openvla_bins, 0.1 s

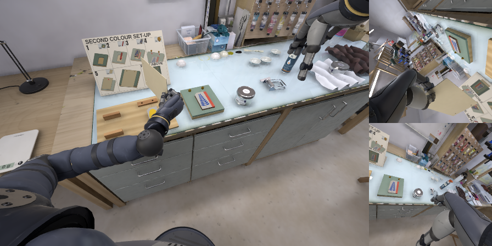R 271 -148 378, 0 64 77, 26 -75 61, 96, tips 15 -12 123, 21 106 124, 4 106 125, -13 107 122, -28 104 102. L -68 -103 576, -37 -70 61, -93 28 -25, 0, tips 15 -42 123, 23 -53 124, 7 -54 125, -10 -43 56, -22 -42 51. Base. Camera 620, 0 -64 -77

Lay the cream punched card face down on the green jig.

128 128 128 128 128 128 255 128 128 128 128 128 128 128 128 128 128 128 128 128 128 128 134 127 130 123 119 136 0 128 128 128 128 128 128 128 128 128 128 128 128 128 128 128 128 128 128
